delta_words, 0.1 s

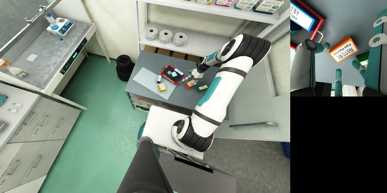R 466 832 502, 0 100 0, 51 0 -86, 76, tips 0 -46 146, 113 -36 130, 27 37 146, -27 37 146, -112 -36 130. Base. Camera 932, 0 93 36, 100 0 0

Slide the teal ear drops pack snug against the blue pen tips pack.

R left 52 up 14 away 29 cw 2 tipleft 1 open 1t500499500i500500500m500500500r499501500l499500499 B500500500
